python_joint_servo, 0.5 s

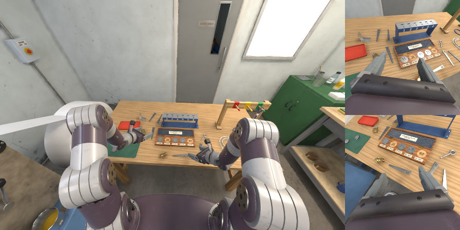R joints 12 7 59 111 128 46 6, 413 -134 1014, 58 45 -67, 58 -81 -4, 84. L joints 20 21 34 111 126 48 11, 515 208 1077, 75 -37 -55, -47 -88 -3, 84. Torso joints 821. Base. Camera 25 4 1703, 73 3 -68, 4 -100 0
right.servo_j([0.209, 0.125, 1.034, 1.938, 2.242, 0.804, 0.101])
right.gripper.move(0.084)
left.servo_j([0.342, 0.363, 0.597, 1.946, 2.196, 0.841, 0.187])
left.gripper.move(0.084)
torso.move(0.821)
base.move(0.000, 0.000, 0.000)

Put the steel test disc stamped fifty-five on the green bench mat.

right.servo_j([0.078, 0.541, 0.941, 1.463, 2.226, 0.778, 0.208])
left.servo_j([0.248, 0.783, 0.529, 1.565, 1.980, 0.824, 0.278])
